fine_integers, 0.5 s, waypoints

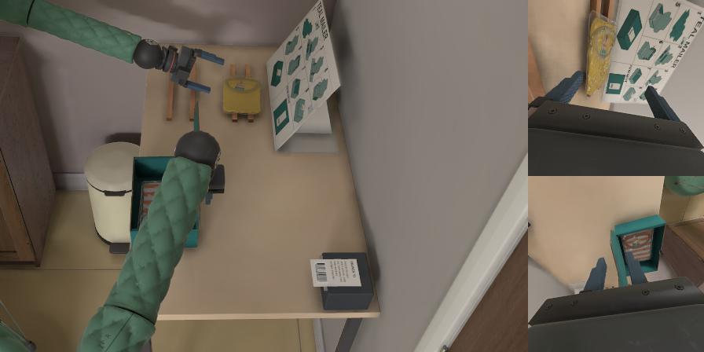R 746 0 1033, 2 26 -97, -100 5 0, 36. L 840 619 874, 94 -12 -33, 33 -5 94, 110. Camera 680 -881 2097, 16 65 -74, 99 -14 8
74578,12,103313,-20237,21279,2653,3603,84003,61876,87364,15255,13402,9576,10985

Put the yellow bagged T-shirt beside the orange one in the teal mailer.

74630,10,103269,-20240,21286,2662,3603,87411,61554,84579,15079,13553,9736,10985
